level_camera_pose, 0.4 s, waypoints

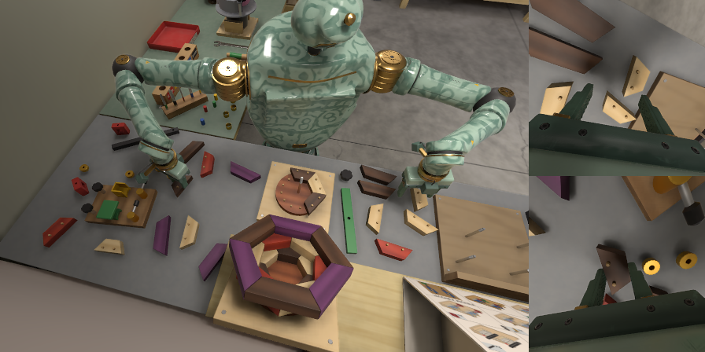R -296 752 415, -1 100 1, -87 -1 50, 36. L 467 711 349, 16 99 -2, 98 -16 -11, 74. Base. Camera 790, -1 87 50, 100 1 0
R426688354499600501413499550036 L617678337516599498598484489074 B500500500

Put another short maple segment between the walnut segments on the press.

R435670352500600501431499573000 L619681338517599497598483487074
